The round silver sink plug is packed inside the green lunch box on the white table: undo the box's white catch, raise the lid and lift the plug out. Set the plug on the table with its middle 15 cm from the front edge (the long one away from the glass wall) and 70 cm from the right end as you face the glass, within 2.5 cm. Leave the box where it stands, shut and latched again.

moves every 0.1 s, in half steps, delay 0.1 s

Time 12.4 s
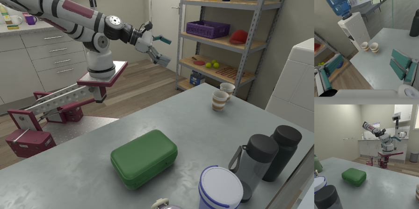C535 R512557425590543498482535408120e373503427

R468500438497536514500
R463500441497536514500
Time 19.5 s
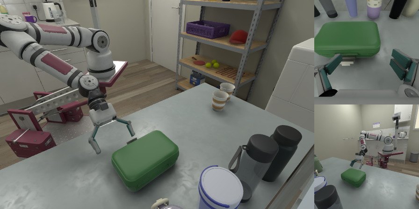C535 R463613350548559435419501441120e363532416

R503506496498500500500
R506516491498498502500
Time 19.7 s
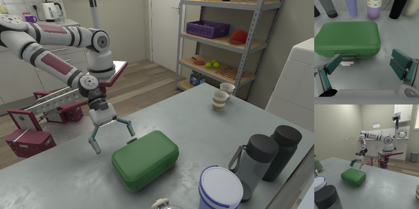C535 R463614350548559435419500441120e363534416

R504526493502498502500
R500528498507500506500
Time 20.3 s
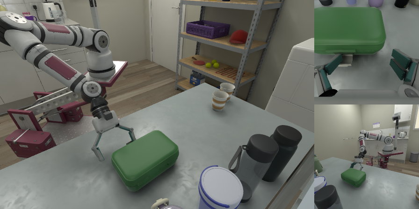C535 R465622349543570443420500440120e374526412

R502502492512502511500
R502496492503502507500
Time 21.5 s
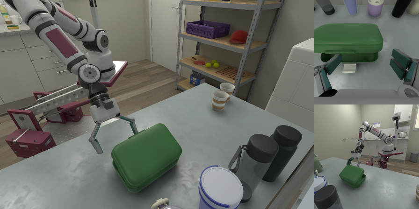C535 R469602342542571444420500440120e389503419

R526444462496500497500e558462514
R529450459496502499500
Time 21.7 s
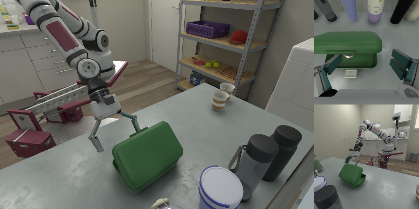C535 R472596338543570443420500440120e396499421

R528460461
R525470466
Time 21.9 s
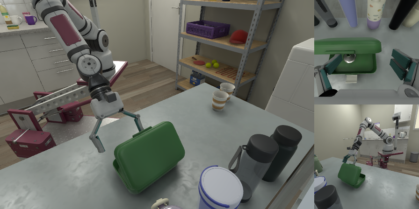C535 R476591334543570443420500440120e406495423

R522474464e616476522
R530472455498500500500e617494518
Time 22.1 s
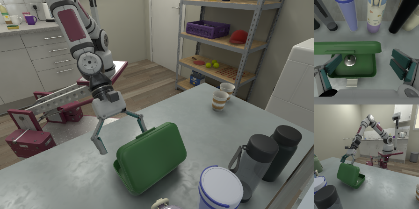C535 R479589330543569443420500440120e419492425

R534474446
R538482444500502502500
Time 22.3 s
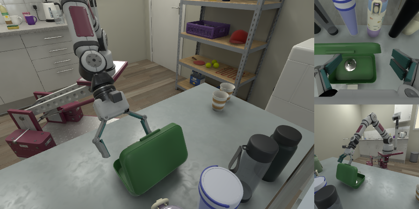C535 R483586324544569443421501439120e431493426

R533492450501502504493
R518496483505502507500
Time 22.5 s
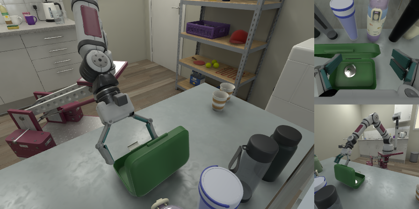C535 R487585319543570444420500439119e440497426

R498498522508502510478
R484504556512502511500
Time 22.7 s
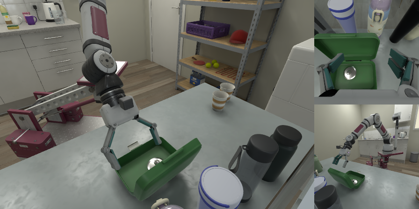C535 R488585321540574446420500440103e444497428

R480520576516500513477
R481536582516500513500
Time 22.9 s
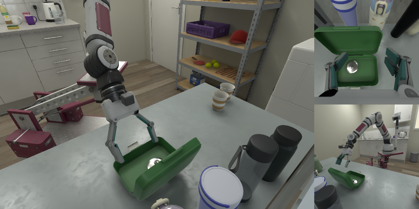C535 R486587329537579450420499440087e447494432

R485548581514500511477
R487552575513500509500
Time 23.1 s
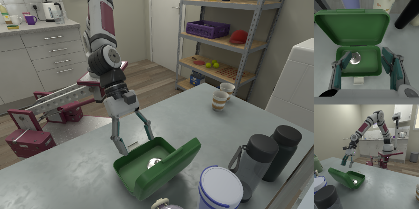C535 R484592335534582453420499440077e448493434

R489552573513500509486
R488540559509500506500
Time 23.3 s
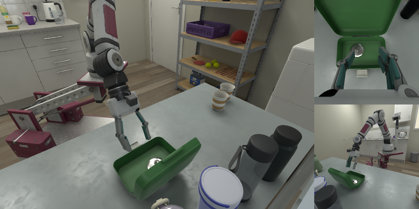C535 R483599345531585458420499440056e449491436

R491526543507500506500
R494510521
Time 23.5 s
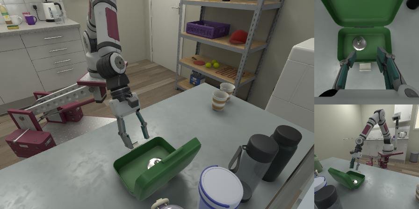C535 R482603349529587460420499440055e449491437

R500502510
hold
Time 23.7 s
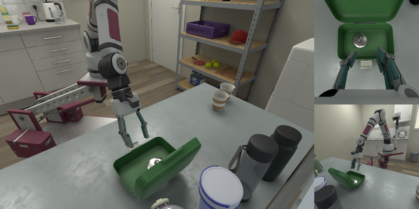C535 R482603350529587461420499440055e450491437

hold
R498496500
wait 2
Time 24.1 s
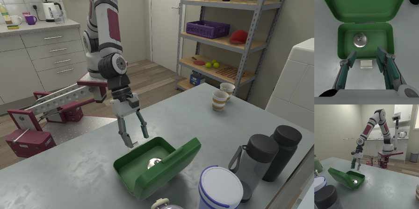C535 R482604350529587461420499440055e450491437

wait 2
R511506494500500500497
R523516486500498500493
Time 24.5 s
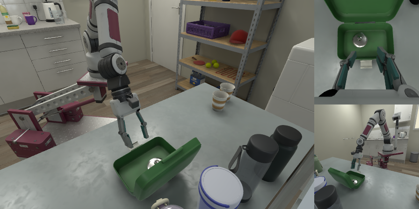C535 R482604350529587461420499440055e451492436

R534526483
R537528479500498498496
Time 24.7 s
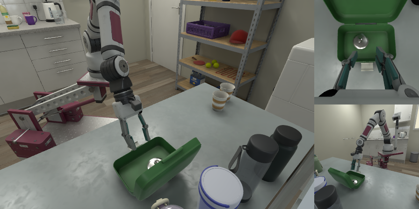C535 R485606349529588461420499440048e452493435

R541530478
R540530475500500500495
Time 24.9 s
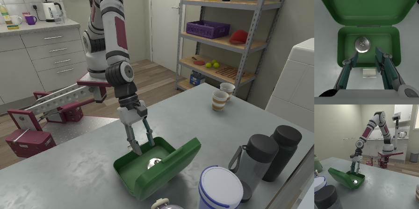C535 R490610345530588462421500439044e457500432

R537532477498498500500
R528530481
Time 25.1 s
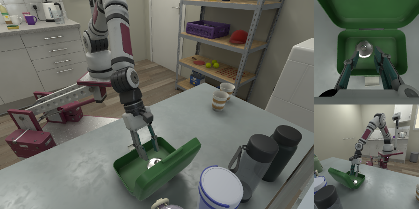C535 R494613343529588462421500439039e459503431

R515522487
R508514491
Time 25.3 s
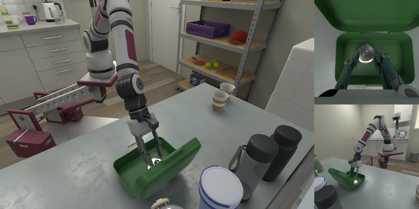C535 R498618341530587462421500438039e462508428

R501502496
R500498500
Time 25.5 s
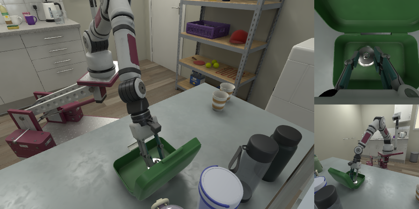C535 R499619340530587462421500438039e462509428

hold
R498496502500500500461
hold
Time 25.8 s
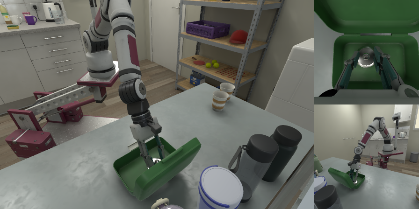C535 R499619340530587462421500438039e462509427

hold
hold
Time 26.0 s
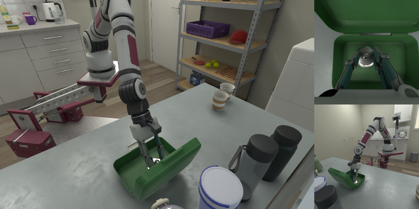C535 R499619340530587462421500438020e462509428

hold
hold
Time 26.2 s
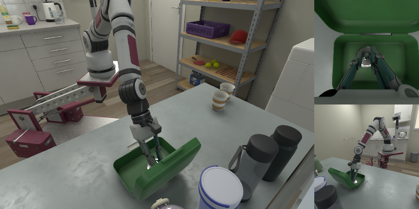C535 R499619340530587462421500438020e462509428

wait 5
R498494502
hold
hold
hold
R500474502
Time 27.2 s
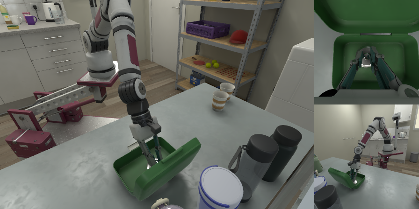C535 R499619340530587462421500438020e462509428

R498450502
R489430502
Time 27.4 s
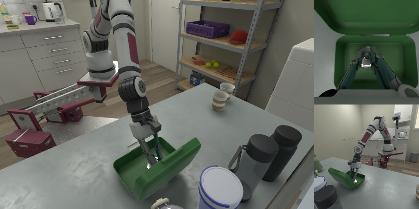C535 R498614340530587462421500438020e462507430

R475424501500502500500
R443444499500506500500
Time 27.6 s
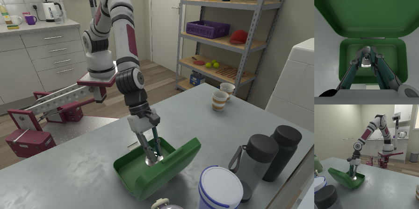C535 R497608340530587461421500438020e462505431

R413472498500508500500e448466495
R396492497500508498500
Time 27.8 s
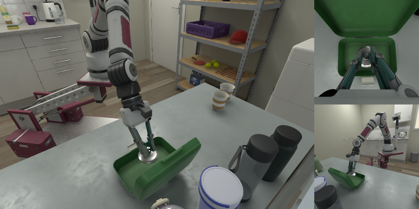C535 R487604339528587460419500441020e456498433

R393496496502508498500
R390500498502508500500
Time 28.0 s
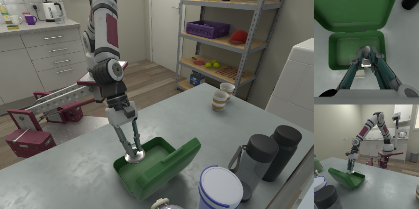C535 R475604339528587460417500444020e448496431

R392502498500508500500
R392502498500508500500
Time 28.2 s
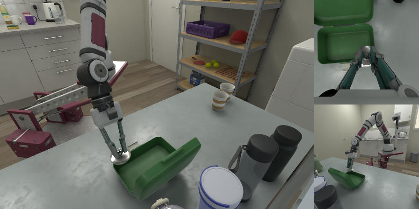C535 R466604339527587459416500446020e445495430

R392502498500508500500
R390500498500510502500
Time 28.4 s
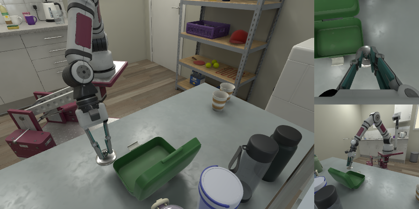C535 R451605338525587458414500449020e435493428

R393500496500510500500
R392502498502508500500
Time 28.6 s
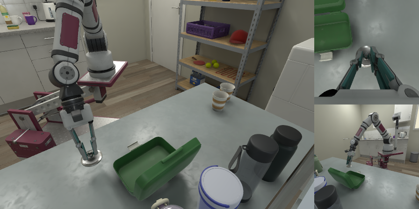C535 R439605337523587457412500452020e429492427

R396506499500508500500
R420528500500506500500
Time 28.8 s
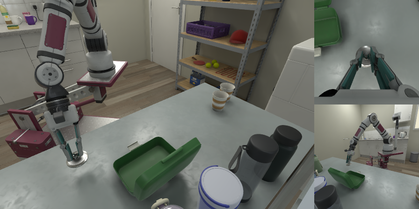C535 R428606337522587457411500455020e423492426

R449548500500504500500
R477552501
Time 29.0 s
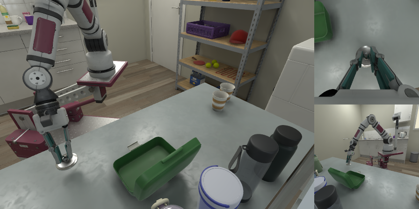C535 R422612337522588457410500456020e419495423

R493540503
R500530502
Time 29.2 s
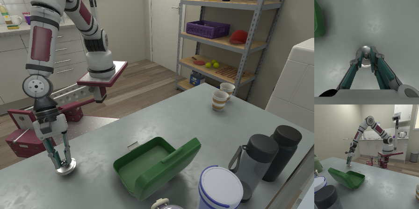C535 R421616337521587456410500457020e417497421

R500518502
hold
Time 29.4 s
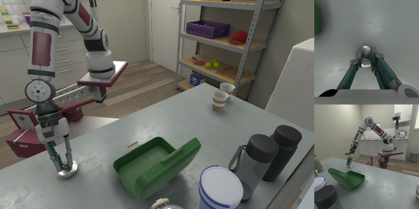C535 R421620336521587456410500457020e415499419

R500498502
R498496502
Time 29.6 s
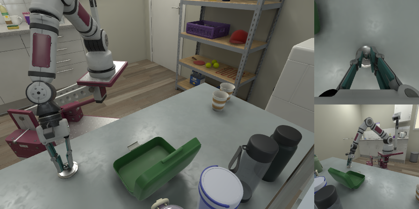C535 R421620336521587456410500457020e415499419

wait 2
R500500502
R500502502
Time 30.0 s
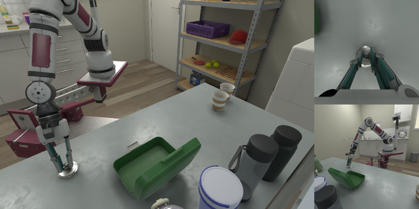C535 R421620336521587456410500457020e414500419

R500502502
hold
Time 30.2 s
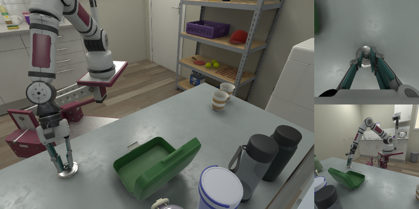C535 R421621337521587456410500457020e414500419

hold
R500496502
R500492502500500500511
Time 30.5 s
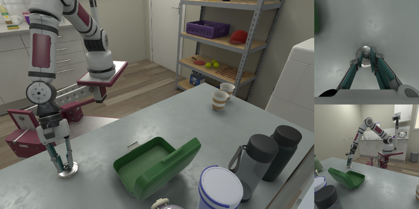C535 R421621337521587456410500457020e414500419

hold
hold
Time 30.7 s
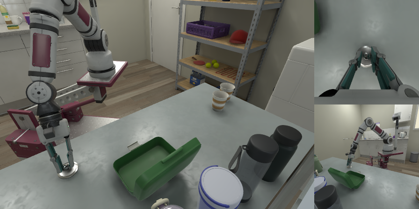C535 R421620337521587456410500457030e415499419

hold
R497492504500498500518
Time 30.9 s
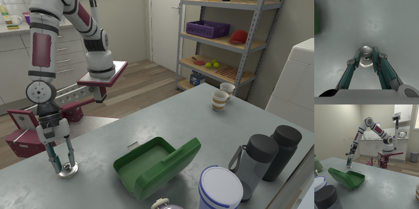C535 R421620337521587456410500457031e415499419

R494478511497490504500
R492460519494482507522e481470525
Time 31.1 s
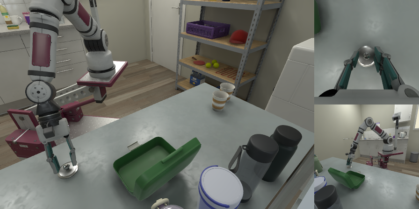C535 R421618337521587456412498453049e414498420

R500448520492476511500
R515444517489470512500
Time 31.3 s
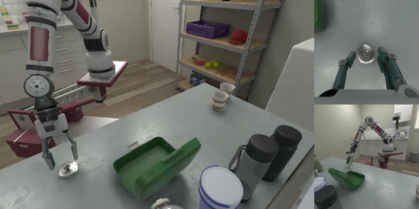C535 R420613340522587455416493446064e412494424

R537448508489466514500
R553452499491468514500
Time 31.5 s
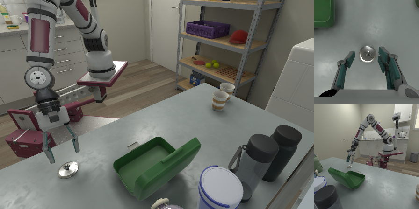C535 R424607341523586454424486436064e413490427

R562454494491468514500
R563452492489468514500
